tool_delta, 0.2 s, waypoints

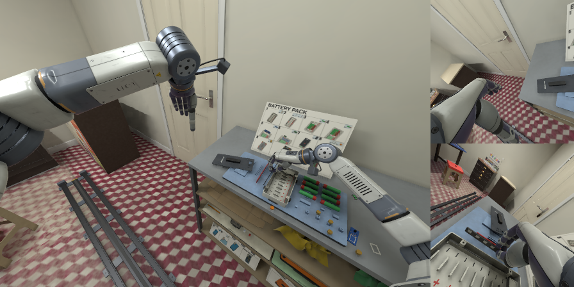R 272 489 474, -20 97 16, -77 -26 58, 0, tips 15 40 124, 24 54 125, 6 53 125, -10 42 56, -22 42 51. L -83 218 446, 0 100 0, 23 0 -97, 96, tips 15 12 123, 21 -106 124, 4 -106 125, -13 -107 122, -28 -104 102. Base. Camera 559, 0 58 81, 100 0 0

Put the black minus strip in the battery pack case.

R510474505489501500501t501514495i499493497m499492496r500501499l501499501 L500499500500500500500 B500500500
